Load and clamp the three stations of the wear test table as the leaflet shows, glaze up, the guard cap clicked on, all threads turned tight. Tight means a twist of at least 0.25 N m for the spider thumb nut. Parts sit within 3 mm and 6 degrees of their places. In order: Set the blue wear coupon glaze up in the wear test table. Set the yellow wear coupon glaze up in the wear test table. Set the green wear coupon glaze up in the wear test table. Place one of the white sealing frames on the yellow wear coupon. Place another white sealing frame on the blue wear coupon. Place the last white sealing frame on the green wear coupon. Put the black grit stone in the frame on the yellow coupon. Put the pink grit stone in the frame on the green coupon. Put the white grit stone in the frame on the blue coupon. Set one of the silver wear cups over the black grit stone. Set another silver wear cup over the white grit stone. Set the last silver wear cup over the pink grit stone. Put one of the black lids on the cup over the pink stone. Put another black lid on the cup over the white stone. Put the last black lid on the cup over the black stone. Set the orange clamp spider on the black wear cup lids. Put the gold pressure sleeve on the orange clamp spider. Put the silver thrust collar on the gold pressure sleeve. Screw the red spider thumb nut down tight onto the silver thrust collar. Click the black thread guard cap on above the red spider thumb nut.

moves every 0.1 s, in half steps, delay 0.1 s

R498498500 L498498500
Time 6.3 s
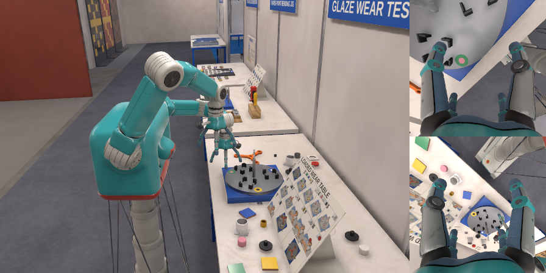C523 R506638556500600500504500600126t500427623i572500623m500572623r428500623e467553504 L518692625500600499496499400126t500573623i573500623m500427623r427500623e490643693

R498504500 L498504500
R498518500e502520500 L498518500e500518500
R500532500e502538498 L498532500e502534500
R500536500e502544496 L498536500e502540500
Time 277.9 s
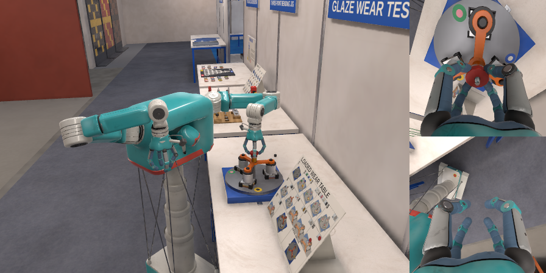C523 R456643522500600500408500460038t500474623i526500623m500526623r475500623e386604514 L552679620499600502519498598035t500524622i525500622m500475622r476500622e582633684

L500496500500504500500t500485493i476500488m500524488r523500488
Lt500483491i474500486m500526486r525500486
hold
Lt500487494i479500491m500520491r520500491
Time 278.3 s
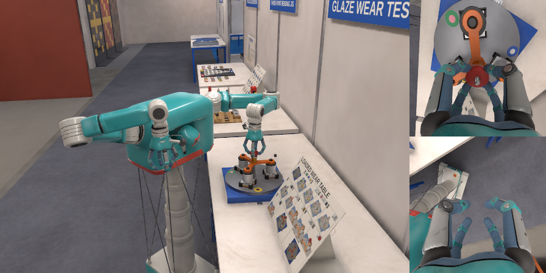C523 R456643522500600500408500460038t500474623i526500623m500526623r475500623e386604514 L552679620499600502530499595036t500524622i525500623m500475623r476500622e582633684

Lt500496499i492500498m500507498r507500498
Lt500501500i501500500m500499500r499500500
Lt500502500i502500500m500498500r498500500
Lt500503500i503500500m500497500r497500500
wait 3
L498498502500492500500t500501500i501500500m500499500r498500500
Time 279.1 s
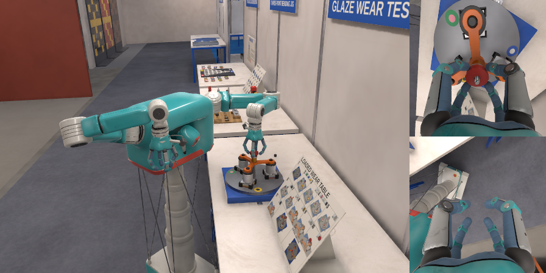C523 R456643522500600500408500460038t500474623i526500623m500526623r475500623e386604514 L552679619499600502530499595043t500528623i529500623m500472623r473500623e582633684

L498498502500450498500t500502500m500498500r497500500
L498498500500406498500i501500500e500490502
L500496500500386498500i501500500
L500496500500380498500
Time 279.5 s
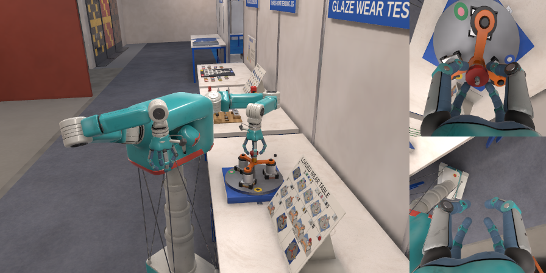C523 R456643522500600500408500460038t500474623i526500623m500526623r475500623e386604514 L552679620500600502494498600046t500530623i530500623m500470623r470500623e582632684

L498498502500380498500
L498498502499380496500
L498498500501382496500
L498498500500380498500t500501500
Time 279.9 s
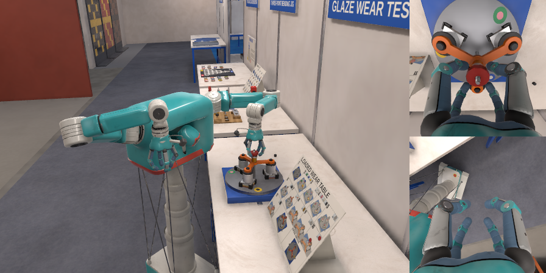C523 R456643522500600500408500460038t500474623i526500623m500526623r475500623e385604514 L552679620500600501418499558047t500530623i530500623m500469623r470500623e582632685

L500496500500380498500e503490503
L500496502500382498500
L498498502499380496500
L498500500499380496500
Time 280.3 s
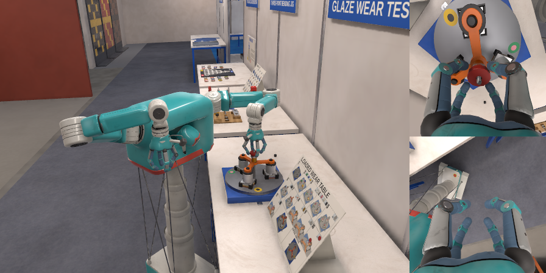C523 R456643522500600500408500460038t500474623i526500623m500526623r475500623e385603514 L552679619499600502404500473048t500531623i531500623m500469623r470500623e582630685

L498498500500380498500
L498496500500382498500
L498496500499380496500e500492502
L500498500499380496500
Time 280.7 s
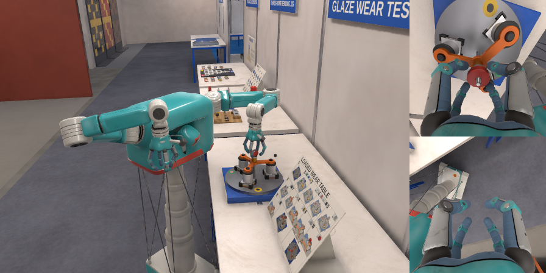C523 R456643522500600500408500460038t500474623i526500623m500526623r475500623e385604514 L552679620499600502461501408048t500531623i531500623m500469623r470500623e582630685

L500498502500382498500
L498498502500382498500
L498498502500380498500e498490498
L498496500500380498500
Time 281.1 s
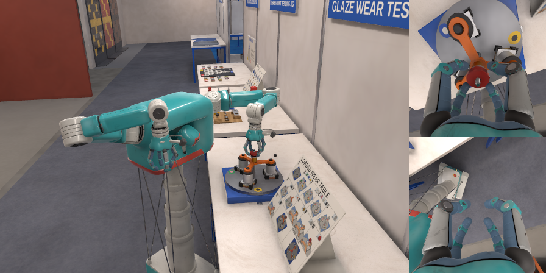C523 R456643522500600500408500460038t500474623i526500623m500526623r475500623e385604514 L552679620499600502548502412048t500531623i531500623m500469623r470500623e582628685

L498496500500380498500
L500496500499380496500
L500498502501380496500
L498498500500382498500
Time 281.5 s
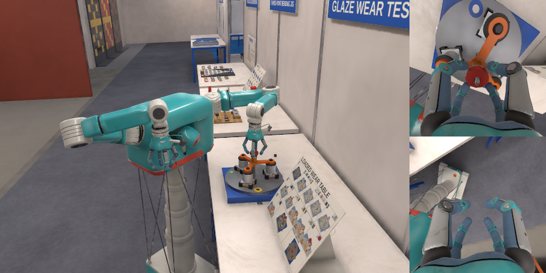C523 R456643522500600500408500460038t500474623i526500623m500526623r475500623e386604514 L552679619500600501599501483048t500531623i531500623m500469623r470500623e582627685

L498498500500382498500
L498498502500388498500t500497500i496500500m500504500r503500500
L498498502500430498500t500496500i495500500r504500500
L498498500500474500500i495500500m500504501e500492500
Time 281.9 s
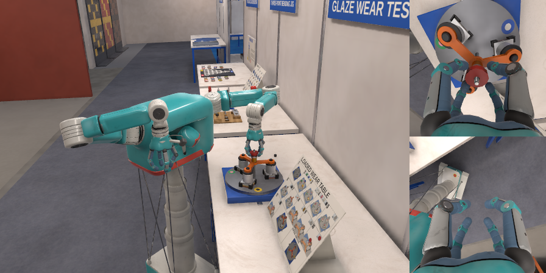C523 R456643522500600500408500460038t500474623i526500623m500526623r475500623e386604514 L552679620500600501577499564047t500530623i530500623m500470623r470500623e582626685

Lt500496501i495500500m500505501r504500501
Lt500496501i499500500m500499500r504500501
Lt500500501i497500499m500503499r501500500
Lt500493497i486500495m500514495r511500496
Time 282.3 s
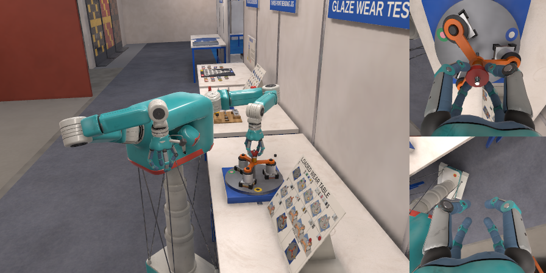C523 R456643523500600500408500460038t500474623i526500623m500526623r475500623e385604514 L552679620500600501569499573039t500526624i527500624m500473624r474500624e582625685

Lt500486493i476500489m500524489r521500490
L500498502500508500500t500487494i478500490m500522490r519500491
L500496502500550500500t500486493i476500488m500524488r522500489
L500496500500594502500t500488494i479500490m500521490r519500491
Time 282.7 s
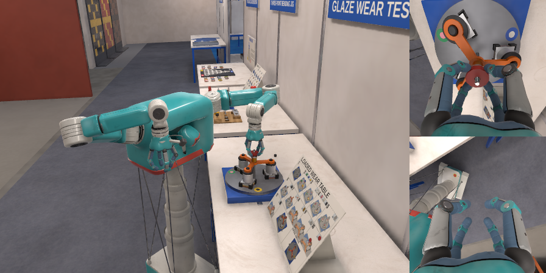C523 R456643522500600500408500460038t500474623i526500623m500526623r475500623e385604514 L552679620499600502570499571036t500524623i525500623m500475623r476500623e582625685

L500496500500616502500t500486494i476500489m500524489r521500490
L500496502500618502500t500488494i478500490m500522490r519500491
L500496502500620502500r520500491
L500496502500620502500t500485494i475500488m500525488r523500489
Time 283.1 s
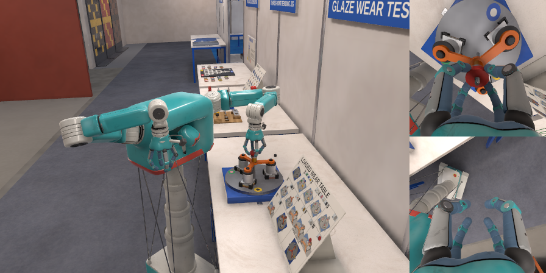C523 R456643522500600500408500460038t500474623i526500623m500526623r475500623e385604514 L552679619499600502600501500036t500524622i525500623m500475623r476500622e582627685

L500496502498620502500t500483492i472500485m500528485r525500486
L500496502498620502500i471500485m500529485r526500486e501502504
Re500498500 L502496502500618502500
L502496502500620502500
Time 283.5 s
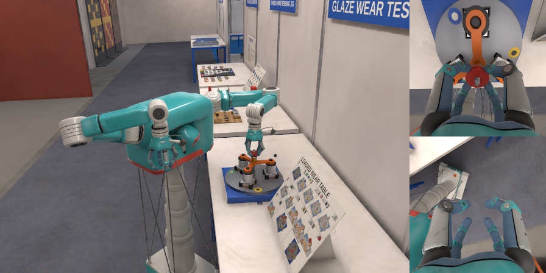C523 R456643522500600500408500460038t500474623i526500623m500526623r475500623e385603514 L552679619499600501563502422035t500524622i525500623m500475623r476500622e582628685

L502496502500620502500e500502502
L502496502500620502500
L502496502500620502500
L502496502500620502500
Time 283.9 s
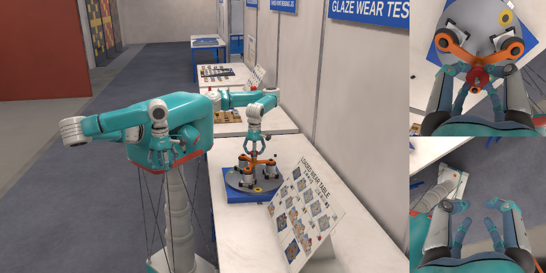C523 R456643522500600500408500460038t500474623i526500623m500526623r475500623e385603514 L552679620499600502478501402035t500524622i524500623m500475623r476500622e582629685

L502496502500618502500
L502496502500620502500
L502496500500620502500
L502496500500620502500
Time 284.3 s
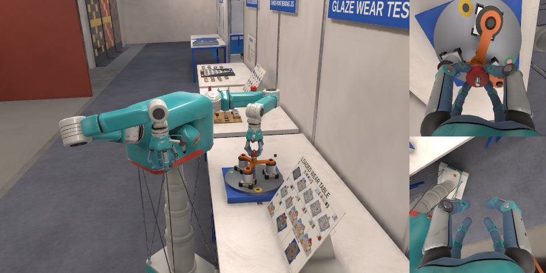C523 R456643522500600500408500460038t500474623i526500623m500526623r475500623e385603514 L552680620500600501410500456035t500524622i524500623m500476623r476500622e582631685

L502496500500620502500
L502496500500620502500
L502496500502620502500e502498500
L502496500502620502500
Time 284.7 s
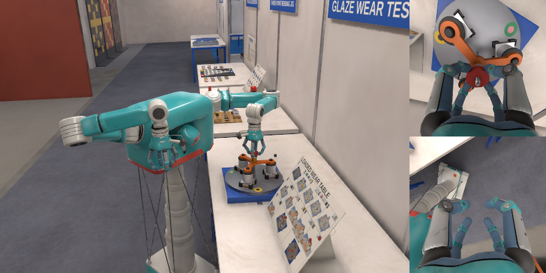C523 R456643522500600500408500460038t500474623i526500623m500526623r475500623e385603514 L552680620500600501410499543035t500524622i524500623m500476623r476500622e582632685

L502496500500618502500
L502496500500618502500
L502496500500620502500
L502496500502612502500
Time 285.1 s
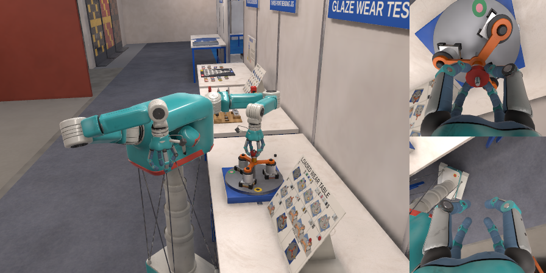C523 R456643523500600500408500460038t500474623i526500623m500526623r475500623e386604514 L552680620499600501477499597035t500524622i525500623m500476623r476500622e582633685

L500496500500570500500
hold
L500496500500504500500
hold
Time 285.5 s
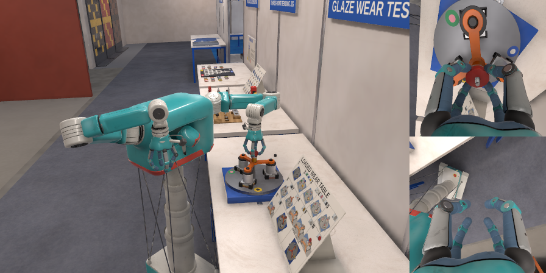C523 R456643522500600500408500460038t500474623i526500623m500526623r475500623e386604514 L552680620499600501530499595035t500524622i525500623m500476623r476500622e582634685

hold
Lt500486494i478500490m500522490r521500490
Lt500495498i492500497m500508497r507500497
Lt500501500i501500500m500499500r499500500
Lt500502500i502500500m500498500r498500500
Lt500503500i502500500m500497500r497500500
Lt500503500i502500500r497500500
Lm500498500
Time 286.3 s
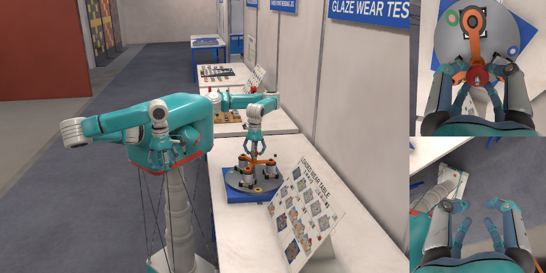C523 R456643522500600500408500460038t500474623i526500623m500526623r475500623e386604514 L552679619499600501530499595041t500527623i528500623m500473623r474500623e582634684

Lt500500499
L498498502500492500500t500500499i502500500m500498500r498500500
L498498502500450498500t500501500e498490500
Re498494500 L500498502500406498500t500502501
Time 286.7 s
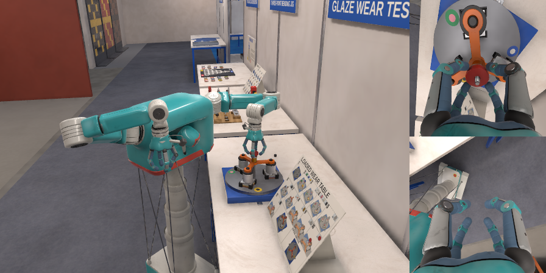C523 R456643522500600500408500460038t500474623i526500623m500526623r475500623e386604514 L552679619499600501528499596044t500528622i529500623m500471623r471500623e582634684

L500498500500384498500r499500500
L498498500500382498500e500492498
R500494500 L500494500499380496500
L498498502500380498500
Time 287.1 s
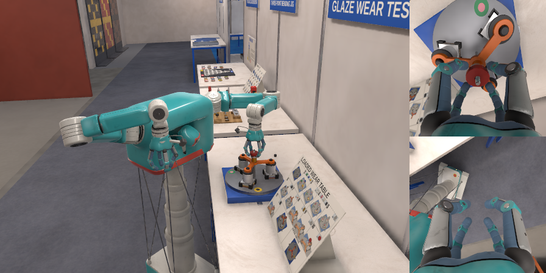C523 R456643522500600500408500460038t500474623i526500623m500526623r475500623e385603514 L552679619500600501452499588047t500530623i531500624m500470623r470500623e582632684

L498498502500380498500
L498496500500382498500
L498496500500382498500
L498498500500380498500
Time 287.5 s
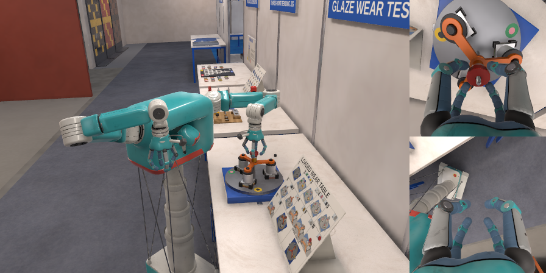C523 R456643522500600500408500460038t500474623i526500623m500526623r475500623e385603514 L552679619500600502401499517047t500531623i531500624m500470623r470500623e582631685

L500498502500380498500e500492500
L500498502499380496500
L498498502499380496500
L498496500500380498500
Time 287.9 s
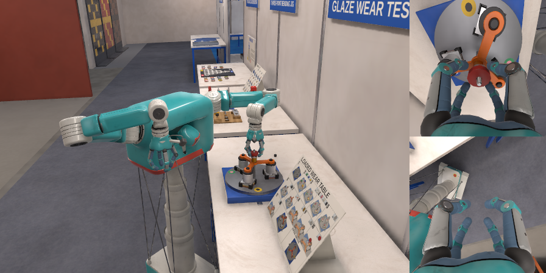C523 R456643522500600500408500460038t500474623i526500623m500526623r475500623e385603514 L552679620500600502425501434047t500531623i531500624m500470623r470500623e582630685

L498496500500380498500
L498498500500380498500e500492502
L498498500500382498500
L500498502499382496500
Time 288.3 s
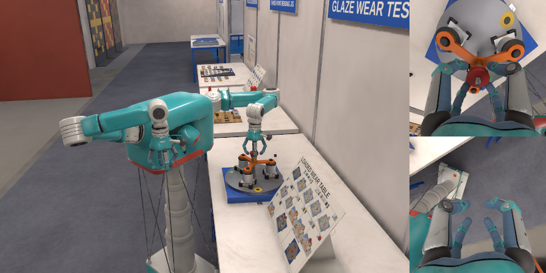C523 R456643522500600500408500460038t500474623i526500623m500526623r475500623e385603514 L552679619499600501506501400047t500531623i531500624m500470623r470500623e582629685

L498498502502380498500
L498496500500380498500e500492502
Re502508500 L498498500500380498500
L500498500499380496500e500492502
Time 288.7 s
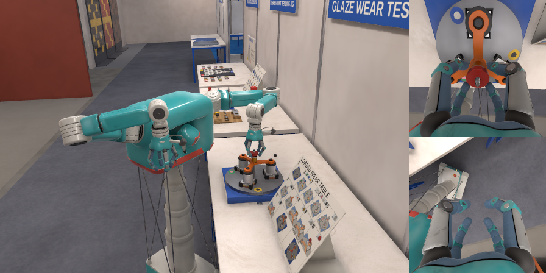C523 R456643522500600500408500460038t500474623i526500623m500526623r475500623e385602514 L552679620499600501581501442047t500531623i531500624m500470623r470500623e582628685

L500498502502380498500
L500496500500380498500
L498498500500382498500
L498496502500390498500t500497500i495500500m500504500r503500500
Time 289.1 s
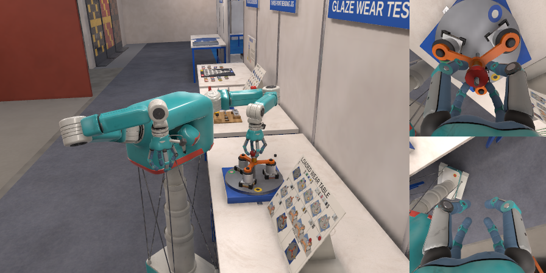C523 R456643522500600500408500460038t500474623i526500623m500526623r475500623e385603514 L552680619499600501596500527047t500531623i531500624m500470623r470500623e582626685

L498498502500430498500t500496500i494500500m500505500r504500500
L498498500500474500500t500496501i494500500m500505500
Lt500496501i498500500m500501500r504500501
Lt500498500i498500499m500502499r502500500
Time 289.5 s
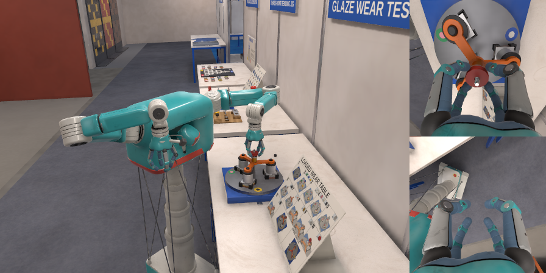C523 R456643522500600500408500460038t500474623i526500623m500526623r475500623e385603514 L552679620499600501569499573041t500527623i527500624m500473623r473500623e582626685

Lt500493497i486500495m500513495r510500496
Lt500487494i477500490m500522491r519500492
Lt500487493i477500489m500522490r519500491
L500496500500508500500t500485493i475500488m500524489r521500490
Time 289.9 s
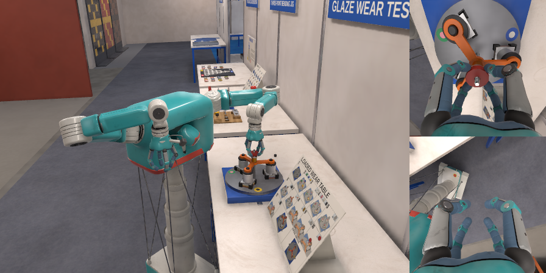C523 R456643522500600500408500460038t500474623i526500623m500526623r475500623e385603514 L552680620499600501569499572036t500524623i526500623m500474623r476500622e582626685

L500496500500550500500t500484492i473500486m500526487r523500488e500496502
L500496500500594500500t500482491i470500484m500528485r525500486
L500496502500614502500r525500487
L500496502500620502500t500485493i474500487m500525488r522500489
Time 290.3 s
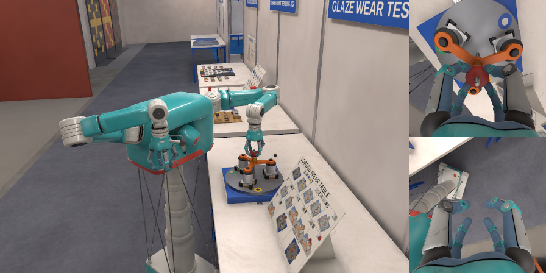C523 R456643522500600500408500460038t500474623i526500623m500526623r475500623e385604514 L552680619500600502594500533035t500524622i525500623m500475623r476500622e582626685

L500496502500620502500t500488494i477500489m500522490r519500491
L500496502500620502500t500486493i475500487m500525488r522500489
L500496502500620502500t500484492i472500485m500527486r524500487
L500496502500618502500t500483492i471500484m500528485r526500487e500498502
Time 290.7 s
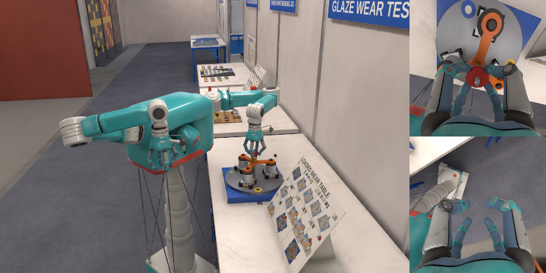C523 R456643522500600500408500460038t500474623i526500623m500526623r475500623e385603514 L552680619499600502585502447035t500524622i525500623m500475623r476500622e582628685

L500496502500620502500
L502496502500620502500
L502496502500620502500
L502496502498618502500
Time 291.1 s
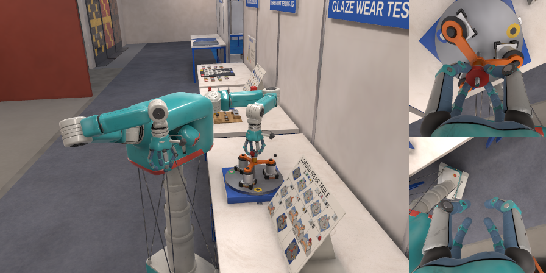C523 R456643522500600500408500460038t500474623i526500623m500526623r475500623e385604514 L552680619499600502512502401035t500524622i524500623m500475623r476500622e582629685

L502496502500620502500
L502496502500620502500
L502496502500620502500
L502496502500620502500
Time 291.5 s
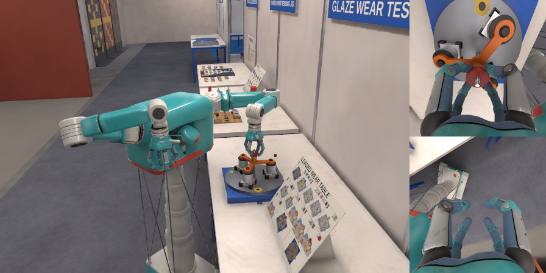C523 R456643522500600500408500460038t500474623i526500623m500526623r475500623e385604514 L552680620499600501430501429035t500524622i524500623m500475622r476500622e582630685

L502496502500620502500e500498500
L502496500500620502500
L502496500500622502500
L502496500500620502500
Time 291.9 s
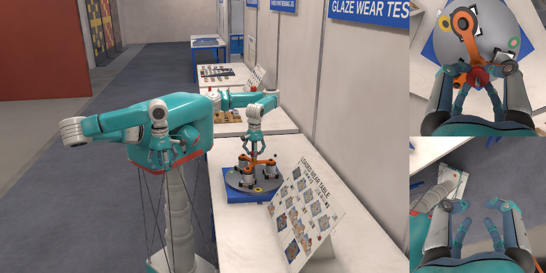C523 R456643522500600500408500460038t500474623i526500623m500526623r475500623e385603514 L552680620499600501401499510035t500524622i524500623m500475622r476500622e582631685

L502496500500620502500
L502496500500620502500
L502496500500622502500
L502496500500622502500
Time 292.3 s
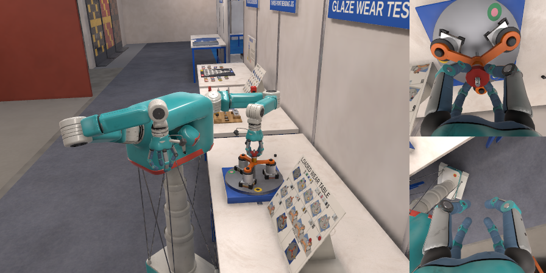C523 R456643522500600500408500460038t500474623i526500623m500526623r475500623e385603514 L552680620499600501445498584035t500524622i524500623m500476622r476500622e582632685

L502496500500622502500
L502496500500614500500e499496496
L500496500500572500500
L500496502500528500500
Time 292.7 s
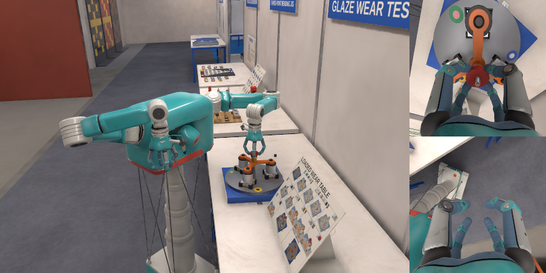C523 R456643522500600500408500460038t500474623i526500623m500526623r475500623e385604514 L552680620500600501524499597035t500524622i524500623m500476622r477500622e582633685

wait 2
Lt500487495i478500490m500521491r520500491
Lt500495499i492500498m500507498r507500498
Lt500501500i501500500m500499500r499500500
Lt500502500i502500500m500498500r498500500
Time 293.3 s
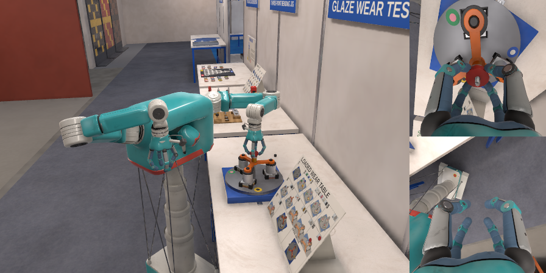C523 R456643522500600500408500460038t500474623i526500623m500526623r475500623e385604514 L552680619499600501528499596036t500525623i526500623m500475623r476500623e582633685

Lt500503500i502500500m500497500r497500500
Lt500504500i503500500m500497500r496500500
Lm500497500
Lt500501500
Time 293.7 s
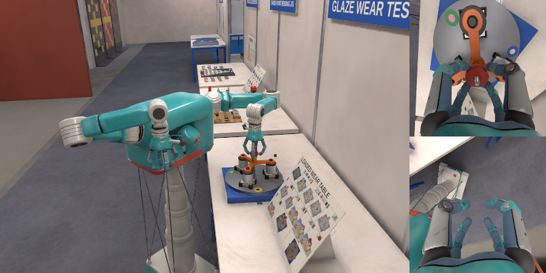C523 R456643522500600500408500460038t500474623i526500623m500526623r475500623e385604514 L552680620500600501530499595044t500529623i529500624m500472623r472500623e582633685

Lt500501500i502500499m500498500r497500500
Lt500501500m500498500
L498492500t500502500i502500500m500498500r498500500
L498468500r498500500
L504446507500496500500t500496500i496500500m500504500r503500500
L521460540500470498500t500495500i495500500
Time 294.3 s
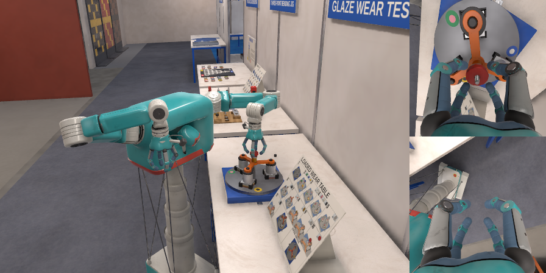C523 R456643522500600500408500460038t500474623i526500623m500526623r475500623e385604514 L552677620499600501530499595049t500532623i532500623m500469623r469500623e582631684

L538488576500442498500i495500500r504500500
L546510592500424500500t500496500i495500500m500504500r504500500
L543522591500418500500t500496500i495500500m500504500r504500500
L539526581502418498500t500496500i496500500m500504500r504500500
